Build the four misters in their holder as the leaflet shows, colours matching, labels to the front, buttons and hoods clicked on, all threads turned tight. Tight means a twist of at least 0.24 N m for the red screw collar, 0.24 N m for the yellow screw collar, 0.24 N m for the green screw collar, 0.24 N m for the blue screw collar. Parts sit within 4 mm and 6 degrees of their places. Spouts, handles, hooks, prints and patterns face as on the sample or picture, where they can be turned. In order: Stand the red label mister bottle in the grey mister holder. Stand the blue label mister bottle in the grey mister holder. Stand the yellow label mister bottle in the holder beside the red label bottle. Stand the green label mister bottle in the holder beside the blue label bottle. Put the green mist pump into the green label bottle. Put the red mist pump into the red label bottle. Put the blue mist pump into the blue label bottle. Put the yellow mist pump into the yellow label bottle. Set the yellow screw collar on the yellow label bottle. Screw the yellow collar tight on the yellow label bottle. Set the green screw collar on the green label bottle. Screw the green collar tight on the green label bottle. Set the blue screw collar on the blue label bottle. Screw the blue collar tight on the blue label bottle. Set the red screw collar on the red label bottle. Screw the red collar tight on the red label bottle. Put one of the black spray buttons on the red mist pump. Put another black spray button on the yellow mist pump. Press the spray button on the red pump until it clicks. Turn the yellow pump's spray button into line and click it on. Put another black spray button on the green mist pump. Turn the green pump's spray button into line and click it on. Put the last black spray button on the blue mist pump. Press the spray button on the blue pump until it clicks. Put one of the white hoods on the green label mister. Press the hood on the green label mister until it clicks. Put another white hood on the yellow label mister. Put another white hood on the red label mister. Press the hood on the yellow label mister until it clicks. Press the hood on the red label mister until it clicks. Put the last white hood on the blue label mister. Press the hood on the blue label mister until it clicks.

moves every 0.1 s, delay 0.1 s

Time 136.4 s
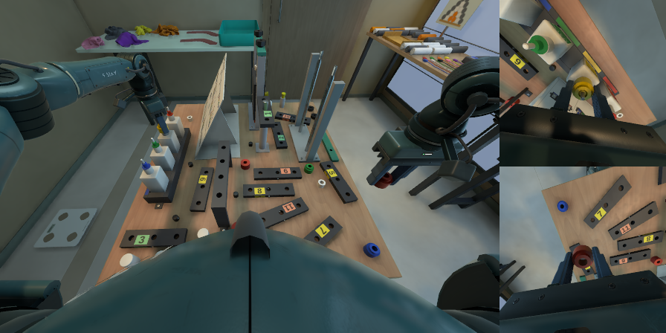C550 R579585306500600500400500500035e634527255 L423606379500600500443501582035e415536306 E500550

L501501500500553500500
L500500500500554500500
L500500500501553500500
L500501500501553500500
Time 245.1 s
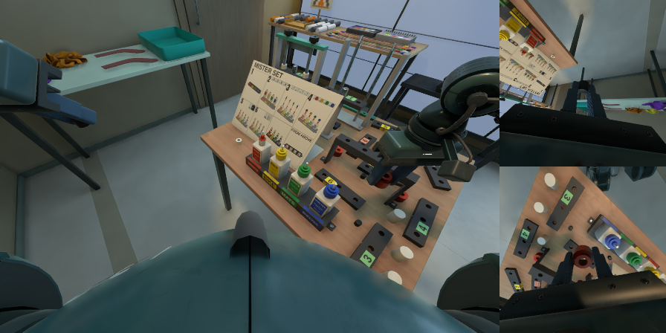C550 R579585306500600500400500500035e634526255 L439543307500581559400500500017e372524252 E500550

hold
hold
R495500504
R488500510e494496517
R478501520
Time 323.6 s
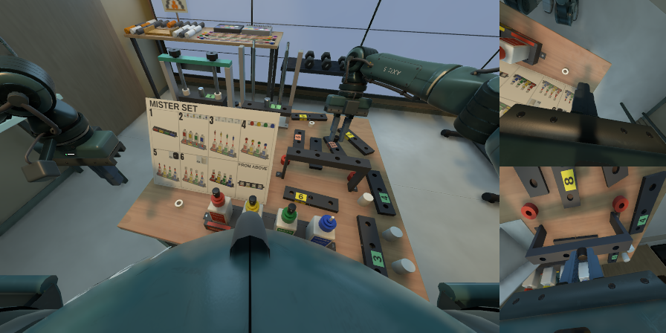C550 R573594352493591460599500484017e596537303 L428586305500600500400500500000e371536256 E500550

R488482456500477499500
R486492452499474500500
R485499451499473500500
R484501451499473500500
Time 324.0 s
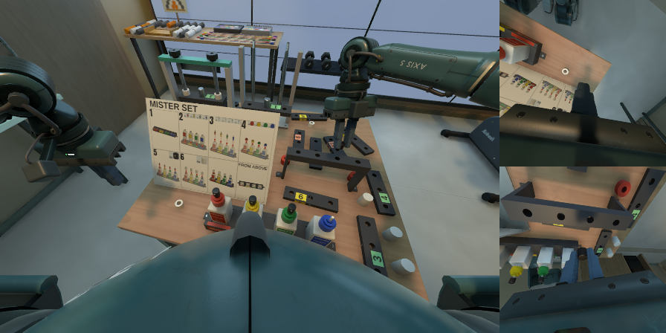C550 R568587334508591460598499518017e607531296 L428586305500600500400500500000e371536257 E500550

R484501451500473500500e510496491
R485501451500472500500e505487493
R484502451499472500500e502487496
R484501451499473500500e497491500
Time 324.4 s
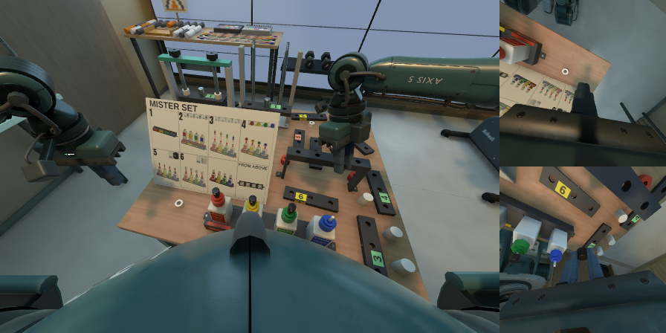C550 R561587313523591467584498555017e611528292 L428585305500600500400500500000e371536257 E500550

R484501452500473500500e495495503
R485501457500475501500e492495505
R486501462499477501500
R489501472499484500500
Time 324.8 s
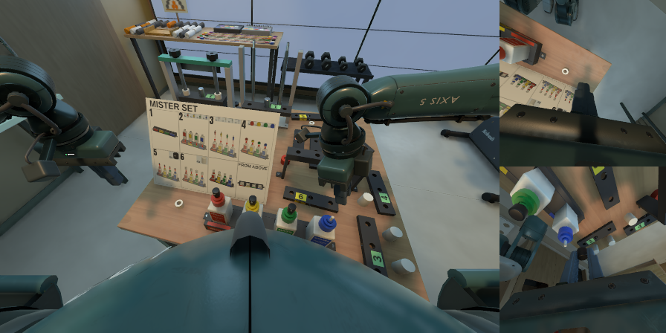C550 R555587294534592478557498582017e609524293 L428586305500600500400500500000e371536257 E500550

R493501483499491500500
R497501492499496500500
hold
hold
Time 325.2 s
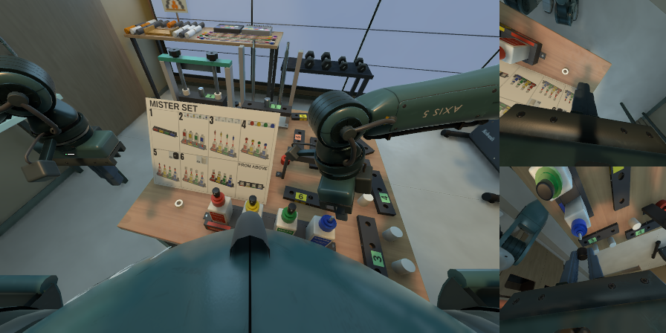C550 R552588288537591482547499588017e606524295 L428585305500600500400500500000e371536257 E500550

hold
R499505501
R498511502
R498515502
R499515501
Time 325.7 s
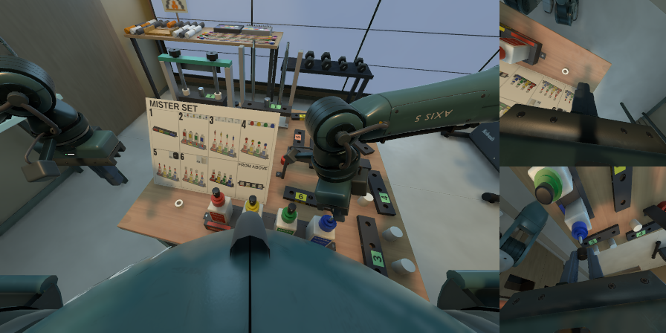C550 R552591288537591481547499588017e605525296 L428585305500600500400500500000e371536257 E500550

R500513500
R500509500
R499507501
R499505501
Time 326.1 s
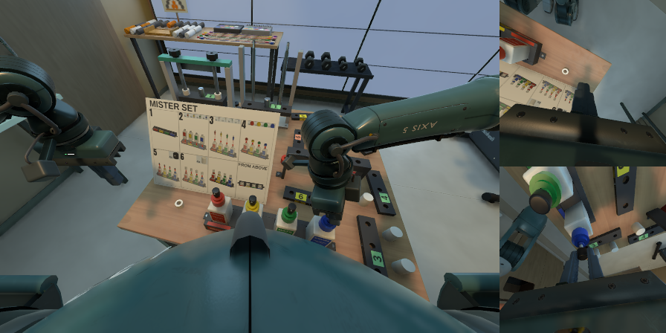C550 R552595289537591481547499588017e605528297 L428585305500600500400500500000e371536257 E500550

R500503500
hold
R500502500500500500500
hold
R500502500500500500513
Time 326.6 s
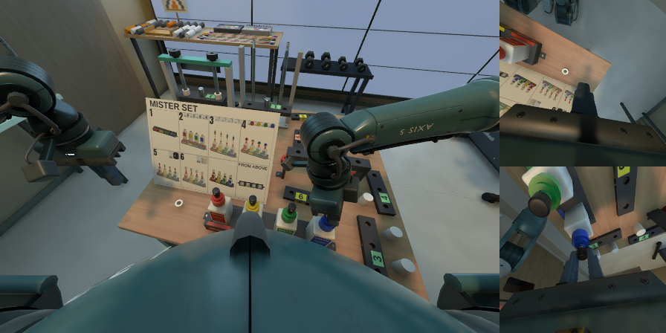C550 R552596289537591481547499588017e604529298 L428586305500600500400500500000e371536257 E500550

hold
hold
hold
hold
hold
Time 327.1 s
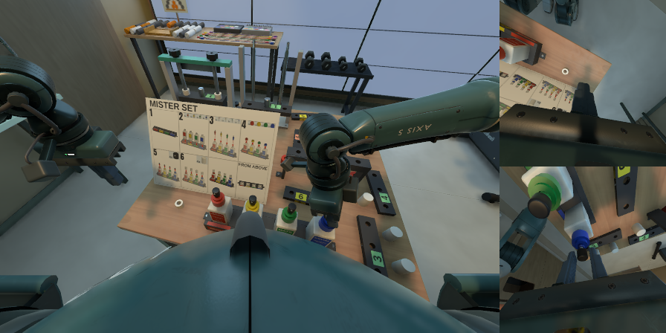C550 R552597289537591481547499588029e604529298 L428586305500600500400500500000e371536256 E500550

hold
R499500500502500504500
R499500501505500509500
R499500501507500513500
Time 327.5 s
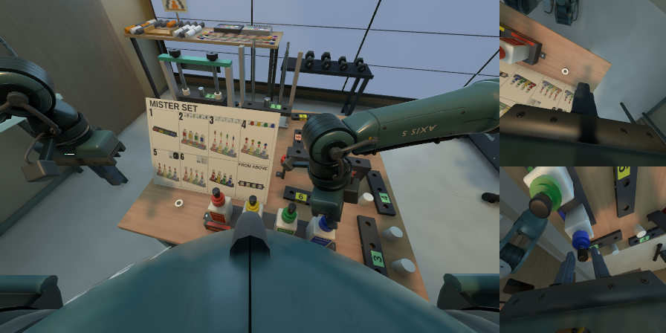C550 R551597289533593483547499588030e605529297 L428586305500600500400500500000e371536256 E500550

R499501501508500515500
R498501501508500516500
R498501501507500515500
R498501501506500513500
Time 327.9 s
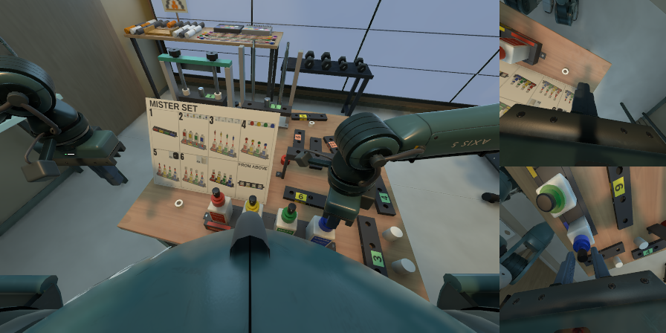C550 R551597289513599494547499588030e616531288 L428585305500600500400500500000e371536257 E500550

R499501501504497509500
R499500501501480504500e507498492
R500500501499463501500
R500500500499454500500
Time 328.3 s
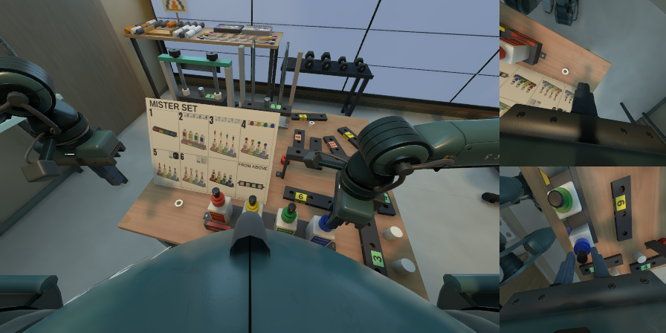C550 R550597290502600499530500596030e623532280 L428585305500600500400500500000e371536257 E500550

R500500500499453501500
R500500500499452501500
R500500500499452500500e499498501
R500500500499452500500
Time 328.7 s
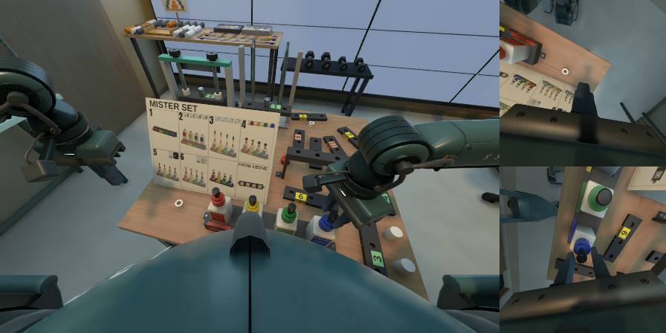C550 R550597290502600499463502593030e623533280 L428585305500600500400500500000e371536257 E500550

R500500500499452500500
R500500500499452501500
R500500500500452501500e499497499
R500500500500453500500
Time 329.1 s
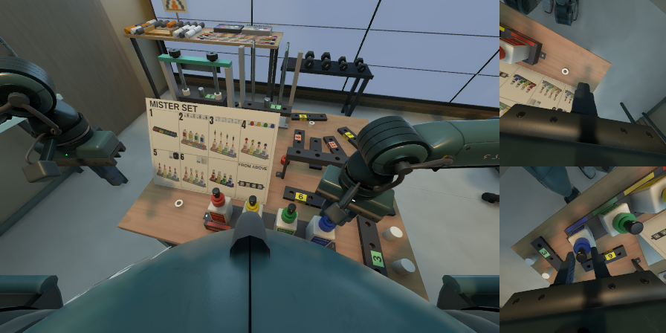C550 R550597290502600499412502547030e623533280 L428586305500600500400500500000e371536257 E500550

R500500500499455500500
R500500500499471500500
hold
hold
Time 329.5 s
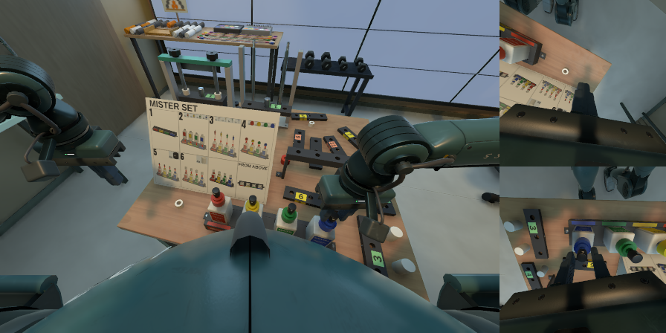C550 R550597290502600499400502498030e623532280 L428585305500600500400500500000e371536256 E500550

hold
hold
R500500500500500501500
hold
hold
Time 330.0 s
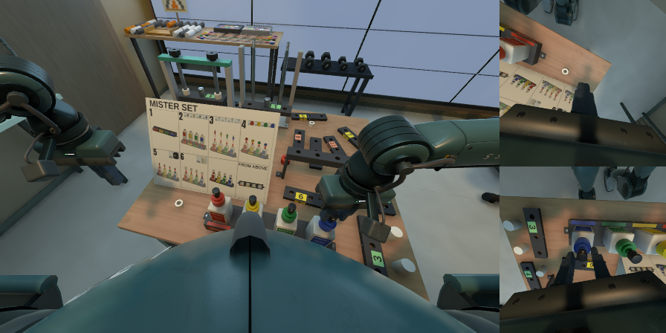C550 R550597290501600499400501498030e623532280 L428585305500600500400500500000e371536257 E500550

hold
R500500501 B499500500
R501500503 B497500500
R502500506 B494501500
R502500509 B491502500
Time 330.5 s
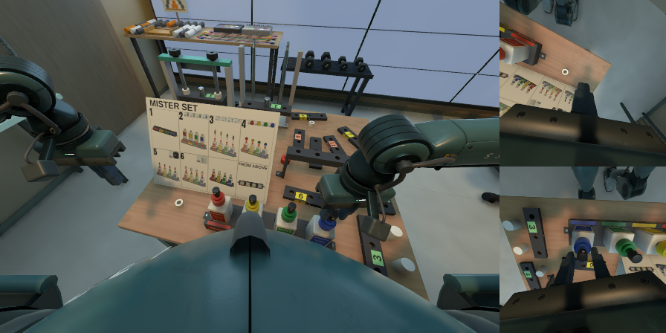C550 R551597290501600499400501498030e623532280 L428585305500600500400500500000e371536257 E500550

R502500511 B489503500
R503500513 B487503501
R504500514 B486504501
R504500514 B486504500
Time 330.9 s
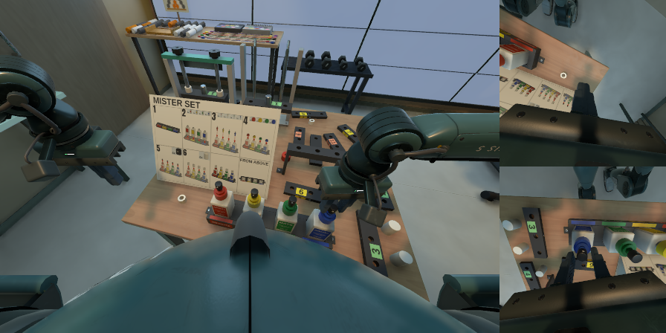C550 R552597295501600499400501498030e624533280 L428585305500600500400500500000e372536257 E500550

R503500514 B486503500
R503500513 B487503500
R503500511 B489503500
R502500509 B492502500
